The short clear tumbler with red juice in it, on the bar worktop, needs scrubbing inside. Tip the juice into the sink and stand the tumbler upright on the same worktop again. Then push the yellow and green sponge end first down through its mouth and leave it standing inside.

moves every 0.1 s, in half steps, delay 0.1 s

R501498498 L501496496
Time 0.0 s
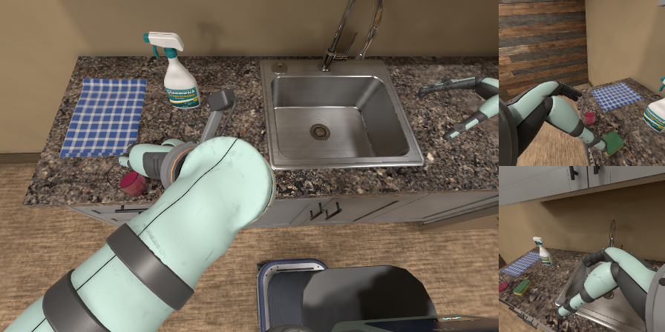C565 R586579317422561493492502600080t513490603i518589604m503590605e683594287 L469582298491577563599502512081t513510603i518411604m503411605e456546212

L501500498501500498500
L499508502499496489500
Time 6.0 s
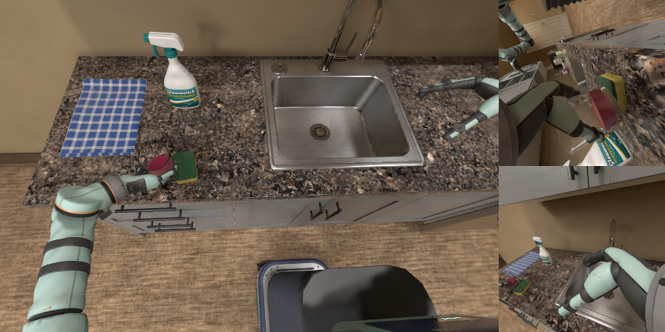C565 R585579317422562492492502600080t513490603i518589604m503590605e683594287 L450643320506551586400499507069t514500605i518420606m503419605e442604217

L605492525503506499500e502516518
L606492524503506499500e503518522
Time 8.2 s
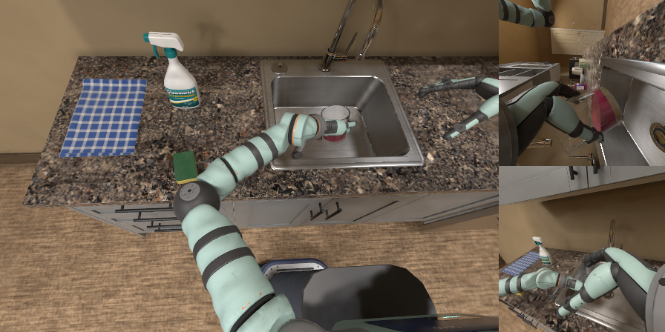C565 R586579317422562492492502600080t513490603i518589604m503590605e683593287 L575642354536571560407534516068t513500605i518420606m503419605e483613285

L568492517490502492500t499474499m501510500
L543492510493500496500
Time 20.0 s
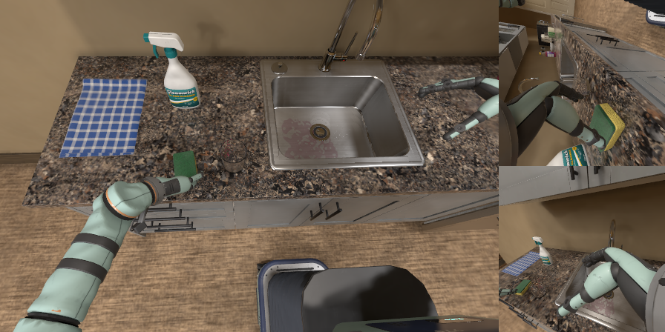C565 R585579317422562492492502600080t513490603i518589604m503590605e683593287 L459654313487580559402500478078t512507604i518418606m503414605e441593217

L496546524
L500540519
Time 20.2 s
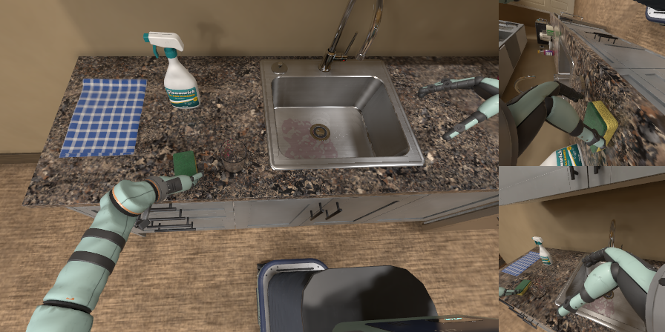C565 R585579317422562492492502600080t513490603i518589604m503590605e683593287 L459659317487580559402500478078t512507604i518418606m503414605e441598220

L501532515t500497500i500497499m500504500
L501520511t500491500i500503499m500509500
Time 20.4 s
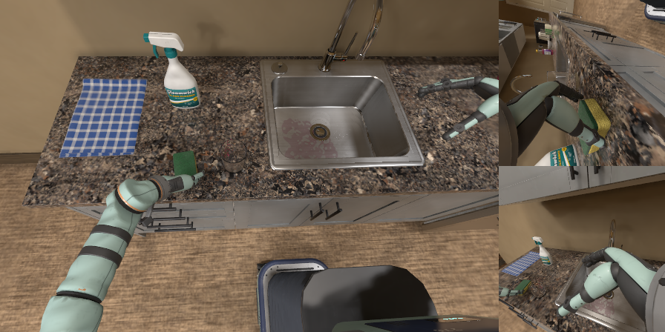C565 R585579317422562492492502600080t513490603i518589604m503590605e683593287 L459664319487580559402500478077t512506604i518418606m503415605e442602222

L501510504t500488500i500506499m500513500
L500502500t500489500i500507499m500513501
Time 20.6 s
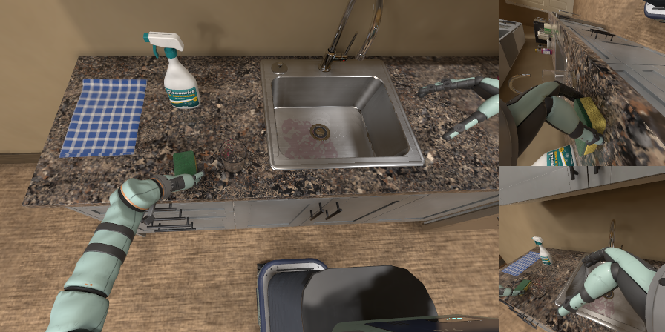C565 R585579317422562492492502600080t513490603i518589604m503590605e683593287 L458665319487580559402500478064t512499605i517422606m503423605e442604223

Lt500495500i500508499m500505500
Lt500495500i500503500m500505500
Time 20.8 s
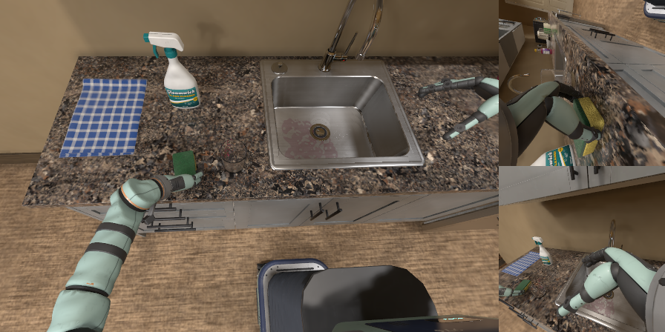C565 R585579317422562492492502600080t513490603i518589604m503590605e683593287 L458665320487580559402500478057t512496605i517427605m503427605e442604223

Lt500495500i500504500m500504500
Li500505500
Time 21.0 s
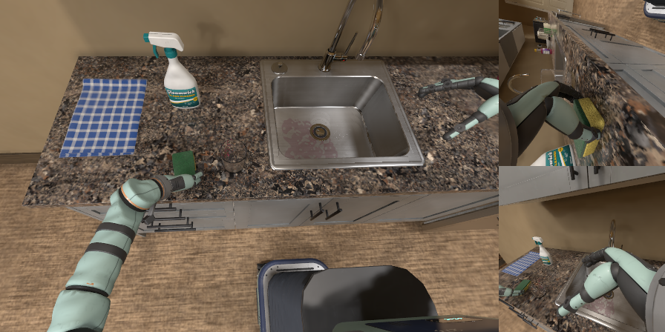C565 R585579317422562492492502600080t513490603i518589604m503590605e683593287 L458665320487580559402500478055t512495605i517427605m503428605e442604223

Li500504500
Lt500497500i500501500m500501500
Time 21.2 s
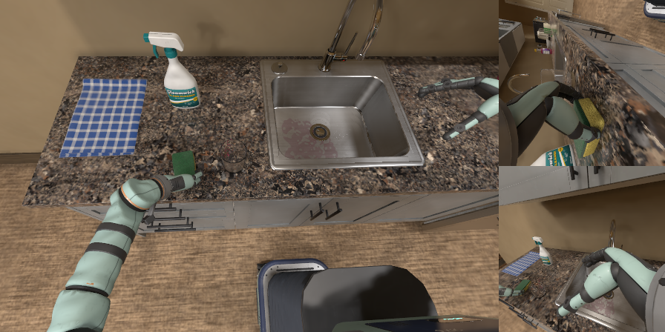C565 R585579317422562492492502600080t513490603i518589604m503590605e683593287 L458665320487580559402500478053t512495605i517429605m503429606e442604223

Lt501492500i500504500m500503499
Lt501486499i500507499m500505499
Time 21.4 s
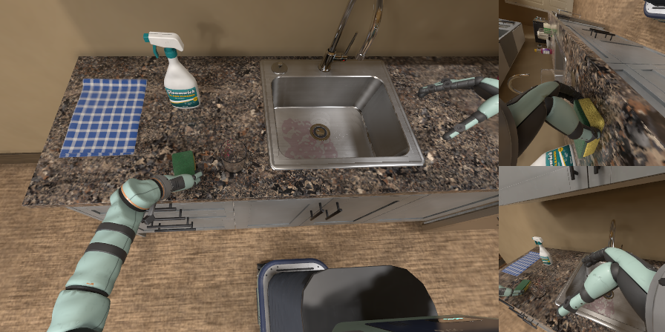C565 R585579317422562492492502600080t513490603i518589604m503590605e683593287 L458665320487580559402500478051t513493605i517429605m503429605e442604223

Lt501485499i500509499m500506499
Lt501486498i500509499m500507499
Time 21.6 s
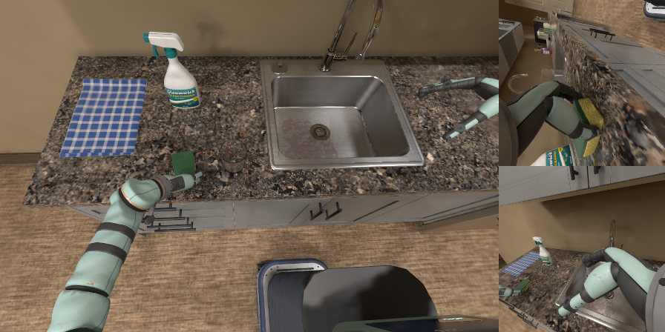C565 R585579317422562492492502600080t513490603i518589604m503590605e683593287 L458665320487580559402500478043t513488604i517433605m503431605e442604223

Lm500507500
Lt500493500i500505500
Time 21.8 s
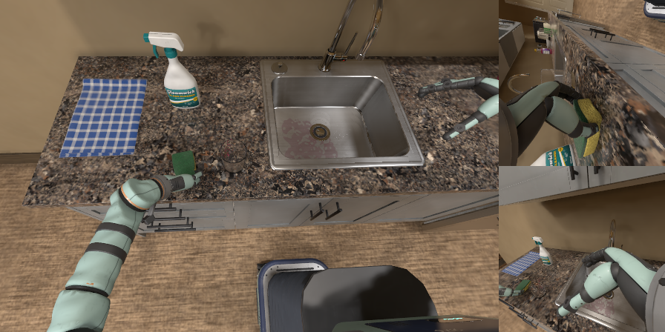C565 R585579317422562492492502600080t513490603i518589604m503590605e683593287 L458665320487580559402500478039t514486604i517435605m503433605e442604223

L503494499t499496500i500503500
L503484499498500499500t499497500i500502500
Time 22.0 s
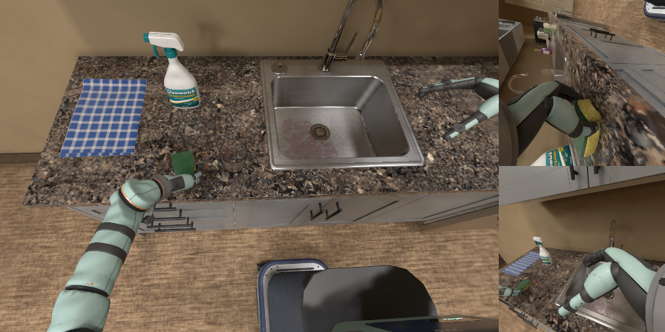C565 R585579317422562492492502600080t513490603i518589604m503590605e683593287 L458665320487580559402500478040t513487604i517435605m503434605e442604223

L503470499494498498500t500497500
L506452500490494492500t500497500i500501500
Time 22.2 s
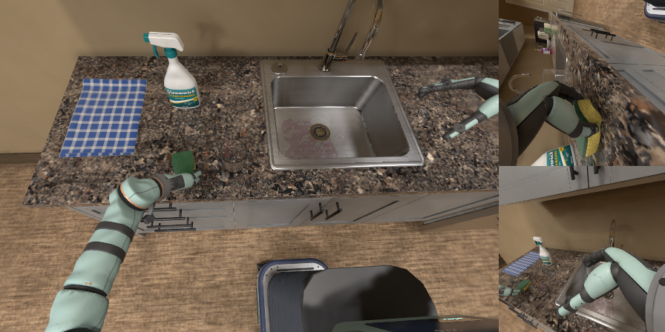C565 R585579317422562492492502600080t513490603i518589604m503590605e683593287 L458662320487581557403500478041t513488605i518435605m503434606e442601223

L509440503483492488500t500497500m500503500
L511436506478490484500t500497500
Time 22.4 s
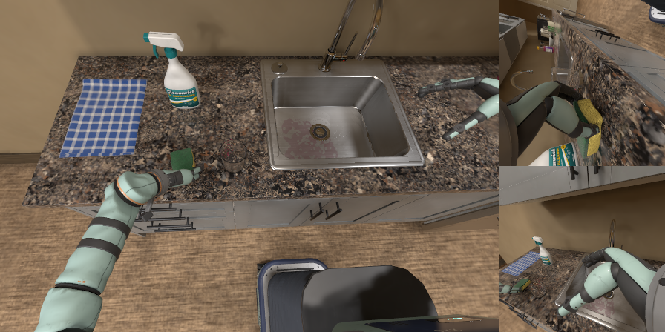C565 R585579316422562492492502600080t513490603i518589604m503590605e683593287 L460655320490586550404504473043t513489605i518434605m503434606e441596225

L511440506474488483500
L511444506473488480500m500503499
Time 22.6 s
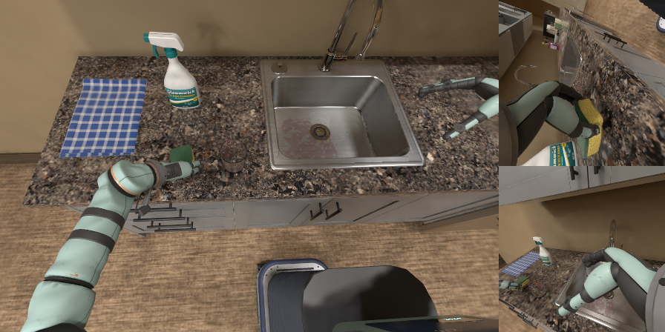C565 R585579317422562492492502600080t513490603i518589604m503590605e683593287 L461649321494591540406508468044t513490605i518434605m503434606e441592227

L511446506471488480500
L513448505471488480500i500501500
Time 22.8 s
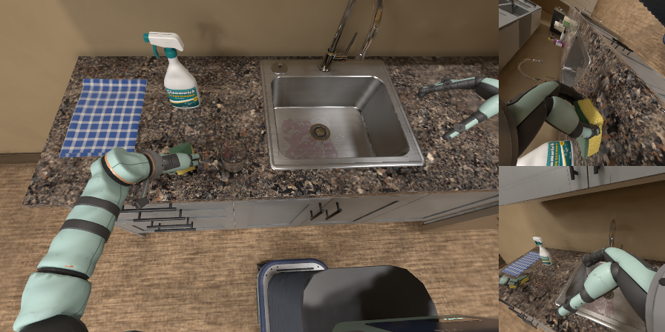C565 R585579317422562492492502600080t513490603i518589604m503590605e683593287 L462643321500596529408512462044t513491605i518434605m503434606e442590230

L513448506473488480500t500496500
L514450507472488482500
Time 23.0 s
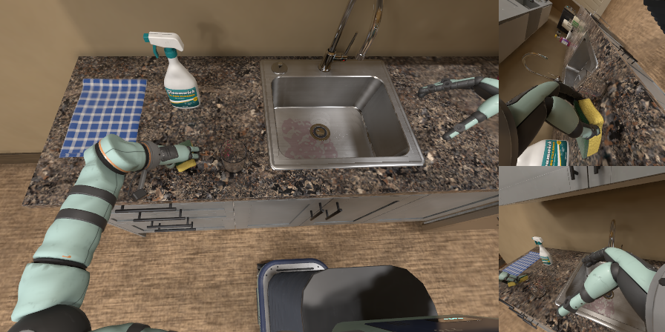C565 R585579317422562492492502600080t513490603i518589604m503590605e683593287 L463639322505597522410514458045t513491605i518433605m503434606e442589233

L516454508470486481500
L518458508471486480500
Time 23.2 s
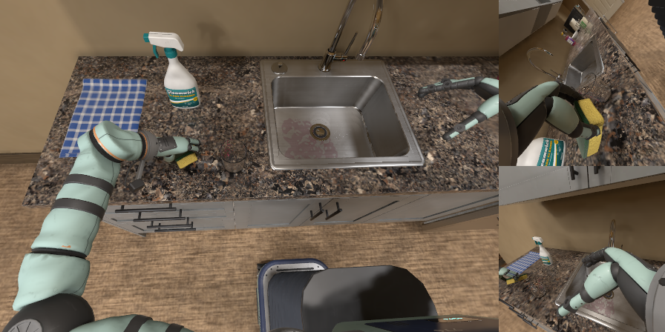C565 R585579317422562492492502600080t513490603i518589604m503590605e683593287 L465634322511599511414515452045t513491605i518433605m503434606e443589237

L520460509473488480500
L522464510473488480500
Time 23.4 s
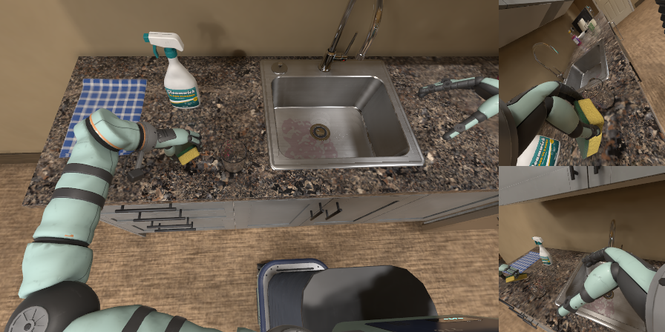C565 R585579317422562492492502600080t513490603i518589604m503590605e683593287 L468629324520598498418516445045t513491605i518433605m503434606e444589240

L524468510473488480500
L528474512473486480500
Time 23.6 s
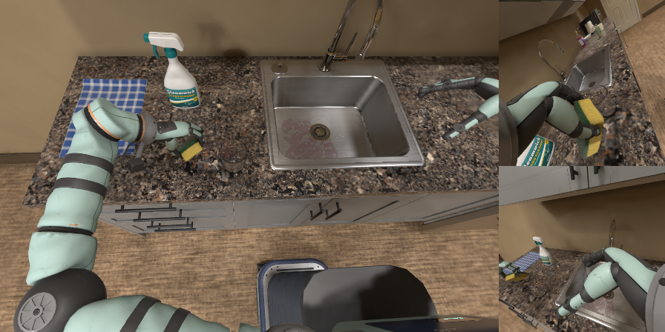C565 R585579317422562492492502600080t513490603i518589604m503590605e683593287 L470627324526596491421516441045t513491605i518433605m503434606e445589244

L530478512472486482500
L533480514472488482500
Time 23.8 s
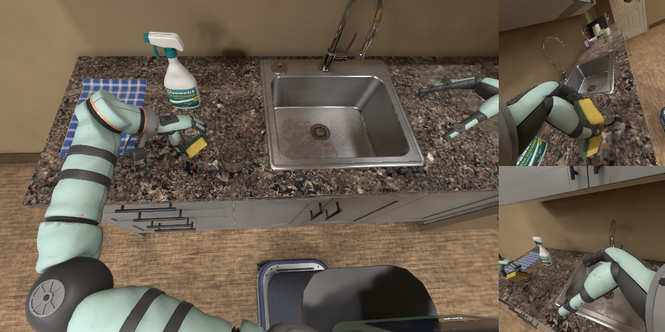C565 R585579317422562492492502600080t513490603i518589604m503590605e683593287 L473625326534593483426515435045t513491605i518433605m503434606e446590248

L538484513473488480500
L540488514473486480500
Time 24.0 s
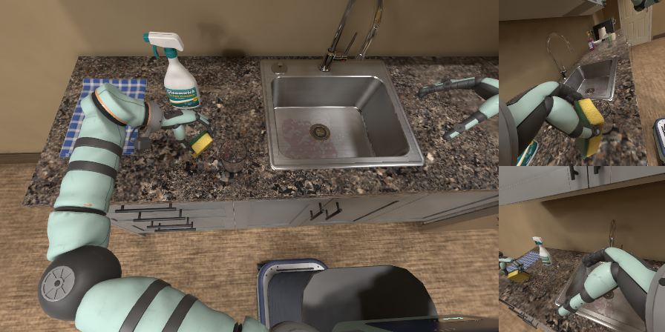C565 R585579317422562492492502600080t513490603i518589604m503590605e683593287 L477623327542587474430513430045t513491605i518433605m503434606e447591251

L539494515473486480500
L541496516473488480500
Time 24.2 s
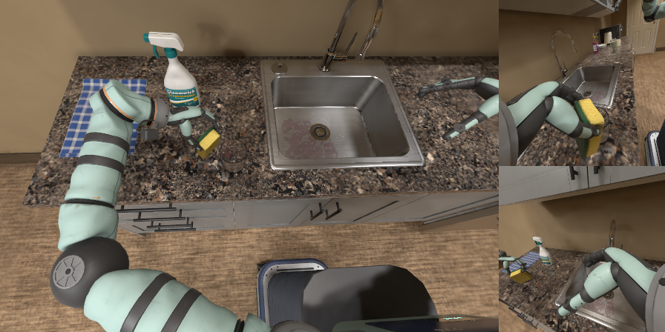C565 R585579317422562492492502600080t513490603i518589604m503590605e683593287 L482622329550581468435510425045t513491605i518433605m503434606e449593255

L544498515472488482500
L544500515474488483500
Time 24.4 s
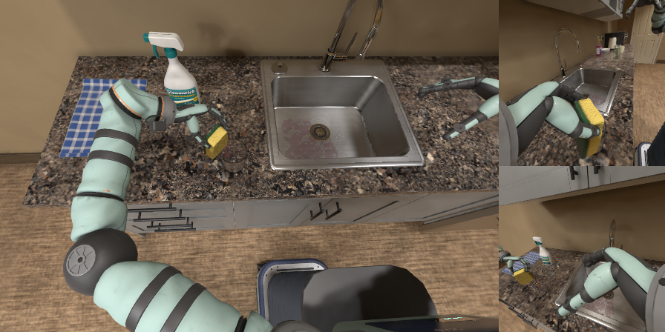C565 R585579317422562492492502600080t513490603i518589604m503590605e683593287 L488622331558571460440505420045t513491605i518433605m503434606e451595258

L542502514476488483500e515528524
L532500511481490487500
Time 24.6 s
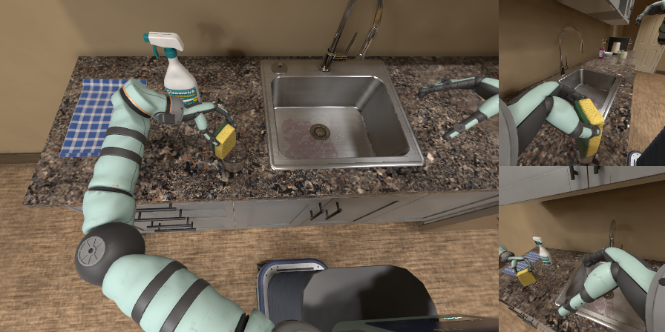C565 R585579317422562492492502600080t513490603i518589604m503590605e683593287 L491622333563565458443502418045t513491605i518433605m503434606e452598260

L520500505488494492500
L511496499
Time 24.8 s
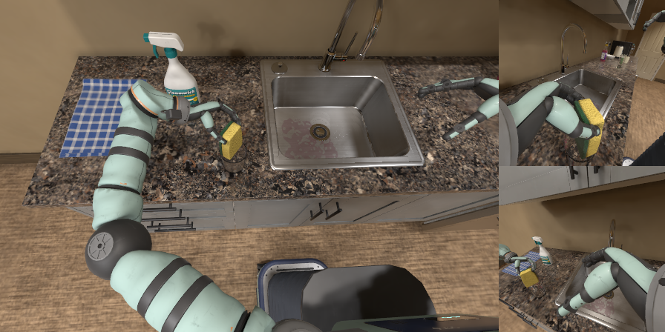C565 R586579317422562492492502600080t513490603i518589604m503590605e683594287 L494623334566560456445500417045t513491605i518433605m503434606e453599261

hold
hold
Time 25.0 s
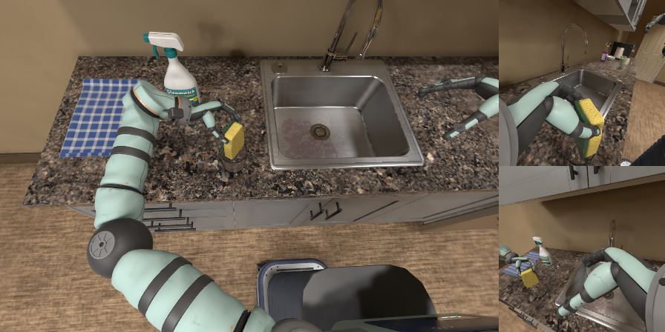C565 R585579317422562492492502600080t513490603i518589604m503590605e683594287 L494623334566560456445500417045t513491605i518433605m503434606e453599261

L501498498
hold
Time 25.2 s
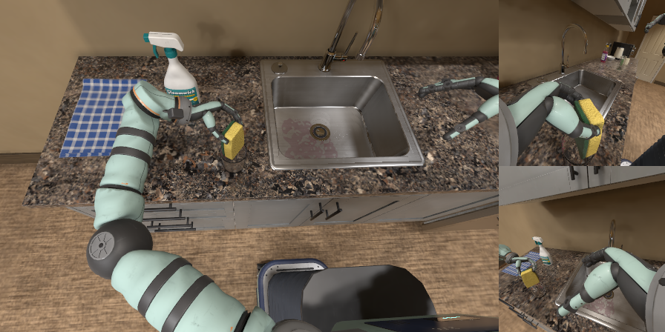C565 R585579316422562492492502600080t513490603i518589604m503590605e683594287 L494623333566560456445500417045t513491605i518433605m503434606e453599261

hold
L501500498
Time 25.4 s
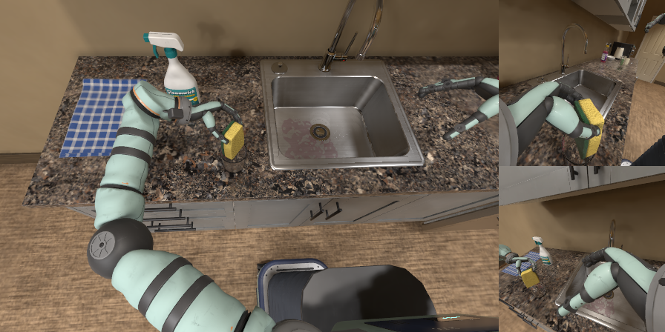C565 R585579317422562492492502600080t513490603i518589604m503590605e683594287 L494623334566560456445500417045t513491605i518433605m503434606e453599261

L500502500502500501500
L500508500504500499500
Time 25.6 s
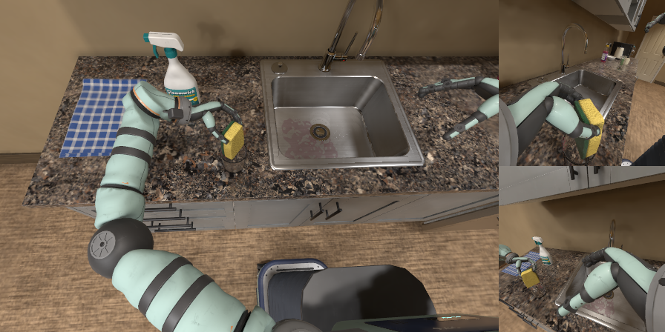C565 R585579317422562492492502600080t513490603i518589604m503590605e683594287 L494624334566561457445501417045t513491605i518433605m503434606e453600261

L502514501506500500500
L502518501
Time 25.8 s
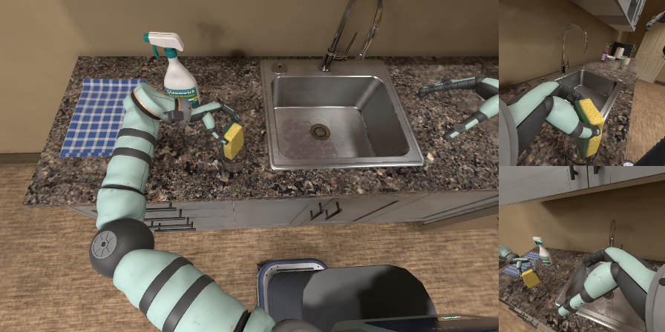C565 R585579317422562492492502600080t513490603i518589604m503590605e683594287 L494626334566562458445502417045t513491605i518433605m503434606e453601261

L501520498
L501524498
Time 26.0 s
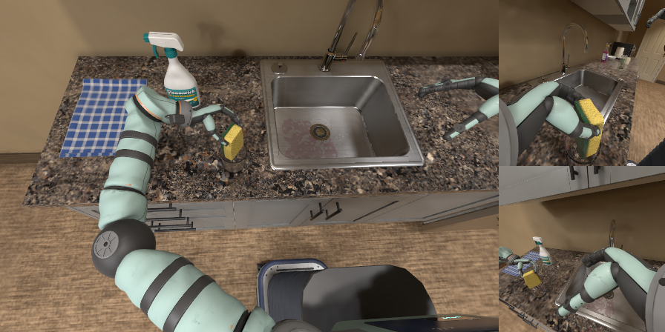C565 R585579317422562492492502600080t513490603i518589604m503590605e683594287 L493628334566562458445502417045t513491605i518433605m503434606e454602261

L503528499
L503532497
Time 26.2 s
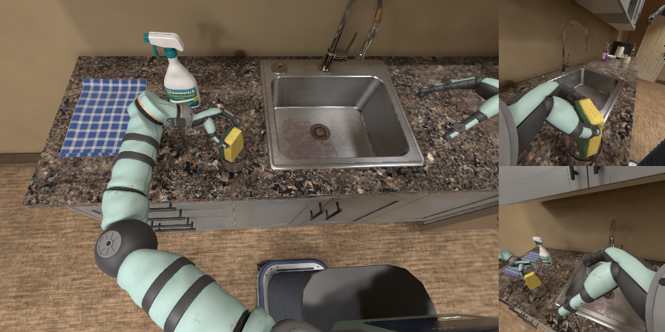C565 R585579317422562492492502600080t513490603i518589604m503590605e683594287 L493631335566562458445503417045t513491605i518433605m503434606e454604262

L501534496
L501534498
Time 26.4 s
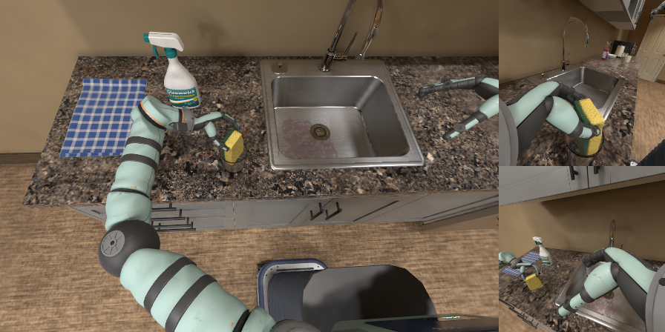C565 R585579317422562492492502600080t513490603i518589604m503590605e683594287 L493636334566562458445503417045t513491605i518433605m503434606e455605262

L501530498
L501522496
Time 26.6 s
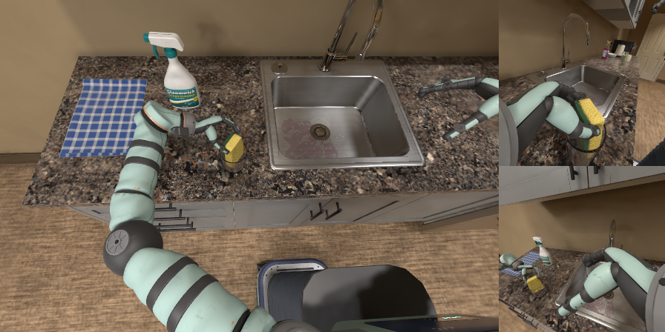C565 R585579317422562492492502600080t513490603i518589604m503590605e683594287 L493639335566562458445503417045t513491605i518433605m503434606e455607262

L503512497
L503504499
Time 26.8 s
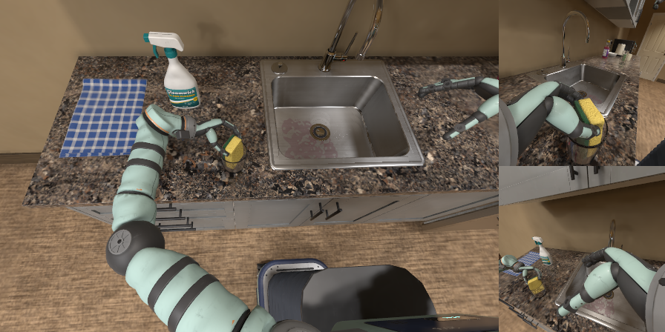C565 R585579317422562492492502600080t513490603i518589604m503590605e683594287 L493641334566562458445502417045t513491605i518433605m503434605e455608262

hold
hold
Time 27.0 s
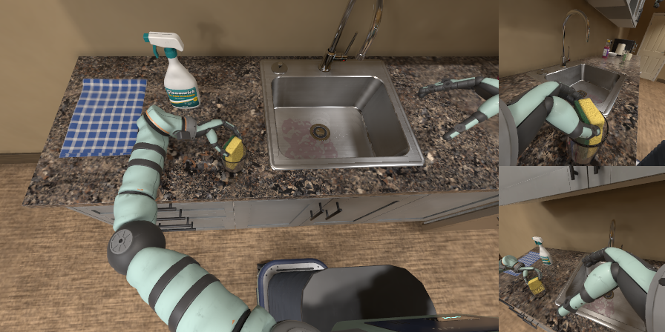C565 R586579317422562492492502600080t513490603i518589604m503590605e683594287 L493642335566562458445502417045t513491605i518433605m503434605e456608262

Lm500502500
L501498496t499500500i500498500m500498500
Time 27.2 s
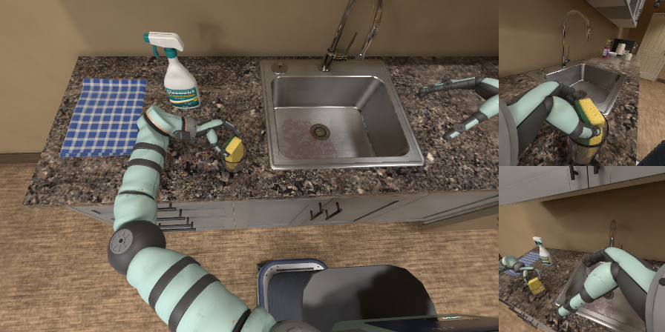C565 R586579317422562492492502600080t513490603i518589604m503590605e683594287 L493642335566562458445502417045t513491605i518433605m503434606e456608262

Lt499507500i500490500m500490500
L503494499t499511500i500486500m500485500
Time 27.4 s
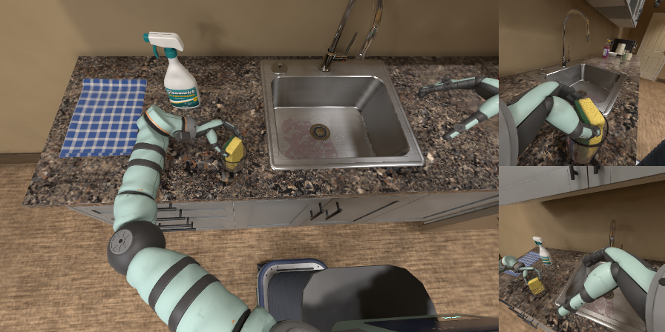C565 R585579317422562492492502600080t513490603i518589604m503590605e683594287 L493642334566562458445502417053t513495605i518428606m503429606e456608262

L503480499t500510499i500488499m500487499
L501464496t500508499
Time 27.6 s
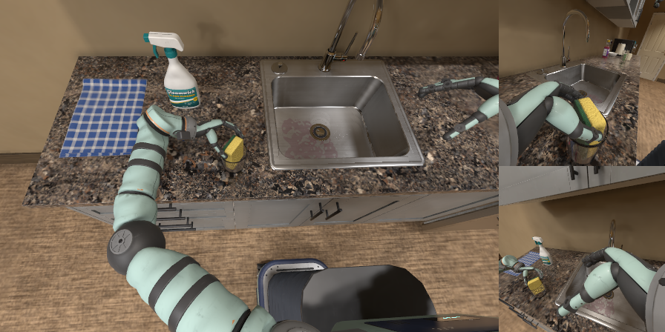C565 R585579317422562492492502600080t513490603i518589604m503590605e683594287 L493639335566562458445502417072t513503605i518418605m503418605e455607262

L501454496t500503500i500498500m500497500
L501452496
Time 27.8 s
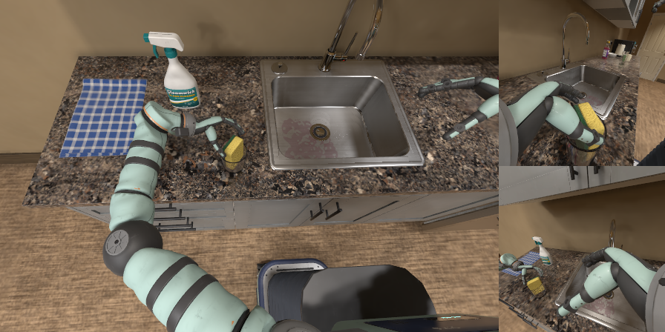C565 R585579317422562492492502600080t513490603i518589604m503590605e683594287 L493636334566562458445502417076t513505604i518417605m503417605e454605262

L499462489t500499500
L496476482m500501500
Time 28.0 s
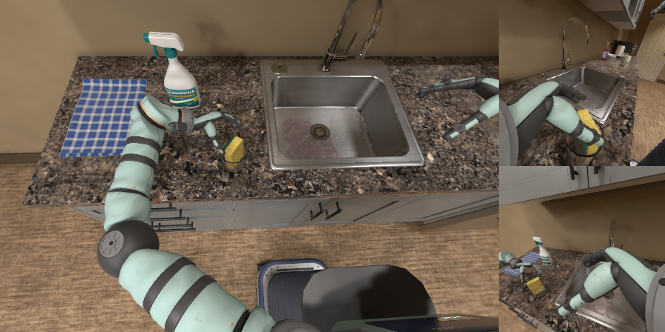C565 R586579317422562492492502600080t513490603i518589604m503590605e683594287 L493632334566562458445502417076t513505605i518417605m503417606e453603261

L489488471t500499500
L484496461
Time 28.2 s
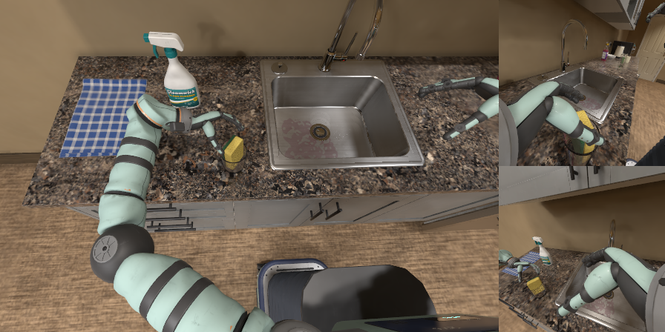C565 R586579317422561492492502600080t513490603i518589604m503590605e683594287 L491630330566562458445502417074t513504605i518417605m503417605e451602258

L486504461500500500500
L488514466
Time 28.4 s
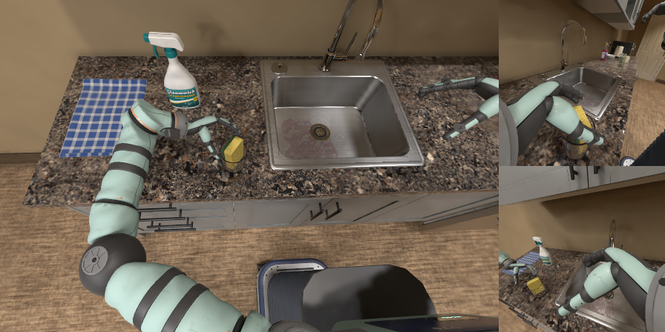C565 R585579316422562492492502600080t513490603i518589604m503590605e683594287 L490632326566562458445502416074t513504605i518417605m503417605e449602254

L493520478
L498522489
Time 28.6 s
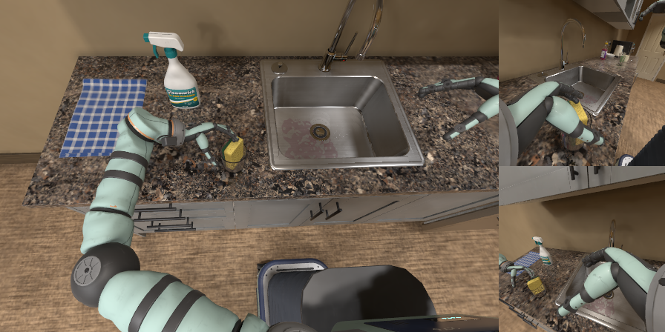C565 R585579316422562492492502600080t513490603i518589604m503590605e683594287 L489634324566562458445502416074t513504605i518417605m503417605e448602251

L501524496
L503524499
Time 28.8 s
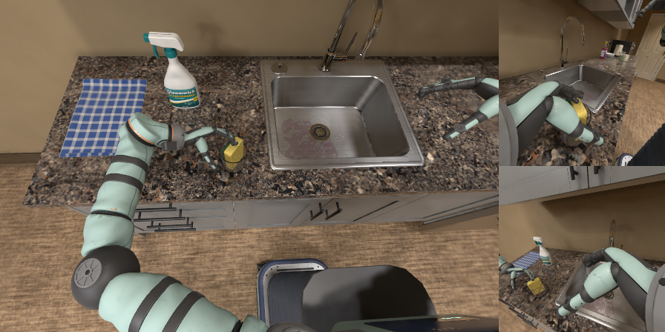C565 R585579317422562492492502600080t513490603i518589604m503590605e683594287 L489637324566562458445502416074t513504605i518417605m503417605e449604251

L501522496
L501520496
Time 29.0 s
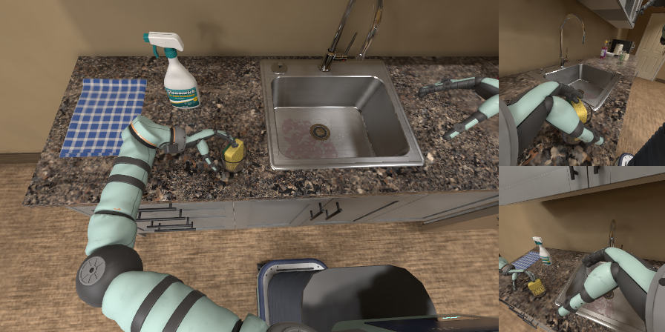C565 R585579317422562492492502600080t513490603i518589604m503590605e683594287 L489640324566562458445503417074t513504605i518417605m504417605e449605251

L501512498
L501504498
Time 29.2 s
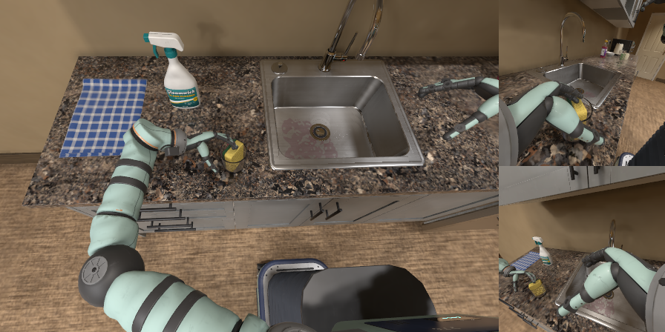C565 R585579316422562492492502600080t513490603i518589604m503590605e683594287 L489641324566562458445503417074t513504605i518417605m504417605e449606252

hold
hold
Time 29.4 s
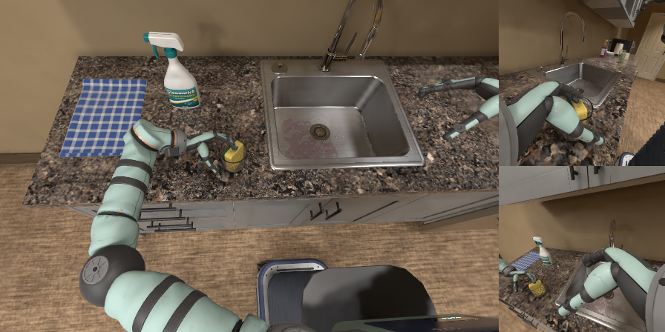C565 R586579317422562492492502600080t513490603i518589604m503590605e683594287 L489641324566562458445503417074t513504605i518417605m504417605e449606252

L503486499t500501500i500499500m499499500
L498472499t500503500i500497500m499496500
